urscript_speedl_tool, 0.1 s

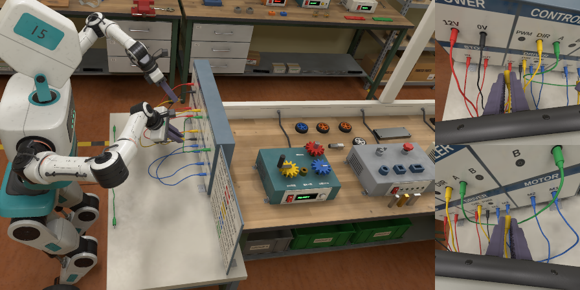R -17 1009 1085, 53 76 39, 0 45 -89, 11. L -58 966 1289, 59 81 1, 34 -23 -91, 11. Base. Camera 1204, 9 68 72, 99 -13 0

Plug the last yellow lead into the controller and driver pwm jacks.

speedl(in_tool([-0.050, -0.070, 0.174, 0.20, -0.08, -0.14]), a=5) # right
rq_move(255) # right
speedl(in_tool([0.047, 0.053, 0.049, -0.19, -0.02, 0.21]), a=5) # left
rq_move(255) # left
set_base([0.000, 0.000, 0.00])
